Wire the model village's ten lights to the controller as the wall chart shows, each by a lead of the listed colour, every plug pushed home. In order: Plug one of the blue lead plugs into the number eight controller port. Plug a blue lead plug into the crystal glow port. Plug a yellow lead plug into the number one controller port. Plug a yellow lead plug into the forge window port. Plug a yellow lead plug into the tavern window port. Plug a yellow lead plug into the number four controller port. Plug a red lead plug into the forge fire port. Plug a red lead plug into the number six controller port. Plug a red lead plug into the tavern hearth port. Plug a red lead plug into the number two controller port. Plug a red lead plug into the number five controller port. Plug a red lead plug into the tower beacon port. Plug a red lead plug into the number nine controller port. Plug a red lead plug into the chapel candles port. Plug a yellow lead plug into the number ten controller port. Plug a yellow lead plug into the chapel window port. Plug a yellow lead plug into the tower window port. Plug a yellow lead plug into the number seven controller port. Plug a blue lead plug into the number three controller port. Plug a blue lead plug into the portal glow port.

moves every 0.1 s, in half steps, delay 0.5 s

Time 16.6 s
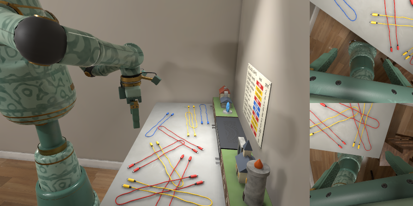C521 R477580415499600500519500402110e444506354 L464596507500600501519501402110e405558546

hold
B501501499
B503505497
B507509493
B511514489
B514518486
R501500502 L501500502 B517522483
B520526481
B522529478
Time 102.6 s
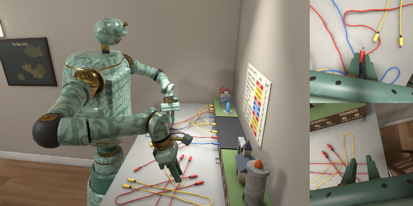C521 R514623389533594493479500402024e426565373 L521642526508591458402500481011e500587619

L576496600500458500500
L576496600502458501500
L576494600502458499500
L576494600502460499500
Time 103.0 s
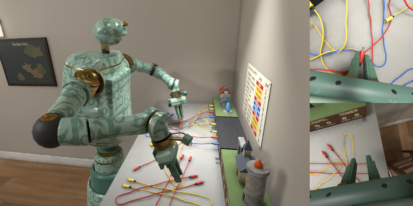C521 R514623389533594493479500402024e426565373 L538641548520591463412499452011e492579630

L576494602501458498500
L574496599501458498500
L575496597502460499500
L570494592502462501500
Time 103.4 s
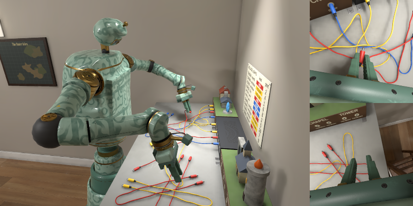C521 R514623389533594493479500402024e426565373 L554641569530591470431499428011e487574635

L557496574502470501500
L542498553502478499500
L522498527502488499500
L506498508
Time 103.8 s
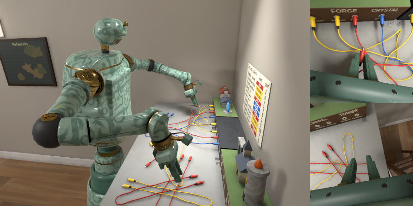C521 R514623389533594493479500402024e426565373 L571639591538591481456499410011e488573635

hold
hold
hold
hold
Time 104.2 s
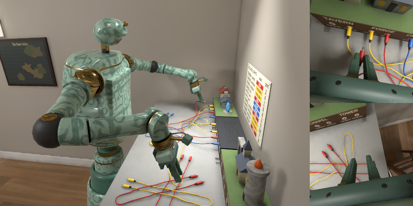C521 R514623389533594493479500402024e426565373 L583639608541591490478500402011e492575632

hold
L499500498
hold
hold
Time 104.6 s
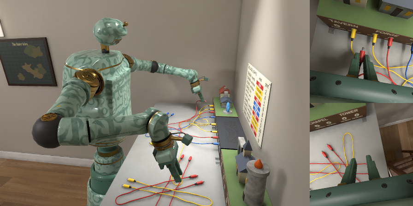C521 R514623389533594493479500402024e426565373 L584639609541591492480500402011e492575631

L500498500
hold
B500503500
B500514500
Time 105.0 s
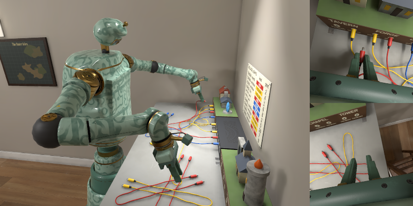C521 R514623389533594493479500402024e426565373 L584639608541591491479500402010e493575631

B499527500
B499536500
L500502506498500499500 B499539500
B499536500
L499498498 B499526500
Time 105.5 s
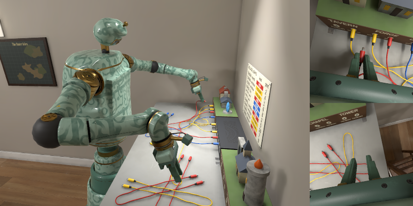C521 R514624389533594493479500402024e426565373 L584638608541591492479500402010e493575632

B500513500
hold
hold
hold
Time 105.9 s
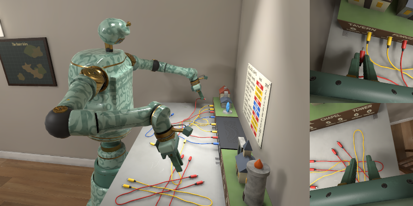C521 R517623404533594493479500402024e429565387 L587639623541591491479500402010e495575646

hold
hold
hold
L522526496
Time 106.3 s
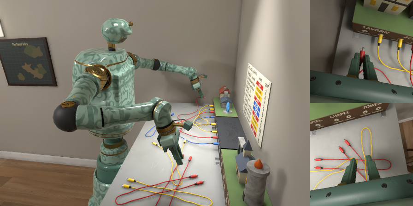C521 R518623410533594493479500402024e430565394 L588639629541591491479500402010e496575652

L543554493
L548562490
L540550490
L522526496
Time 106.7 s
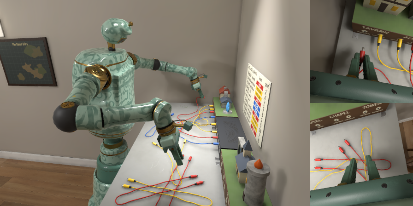C521 R518623410533594493479500402024e430565394 L588639629541591491479500402010e496575652

L507508498
hold
hold
hold
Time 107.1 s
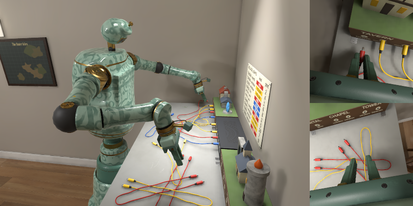C521 R518623410533594493479500402024e430565394 L595648628541591491479499402011e503581645

hold
hold
hold
hold
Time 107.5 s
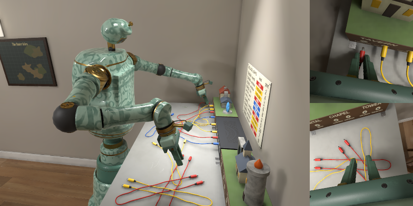C521 R518623410533594493479500402024e430565394 L598651627541591491479500402011e505583641

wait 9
L506498502498500491500
L512496501497500487500
L510496501499500489500
L509496498
L509498498
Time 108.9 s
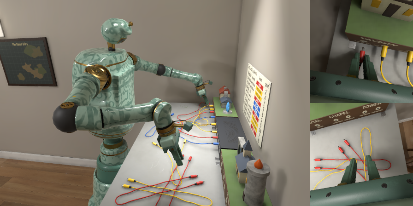C521 R518623410533594493479500402024e430565394 L598651627541591491479500402011e505583641

L509500498
L509500498
L509498498
L513498497
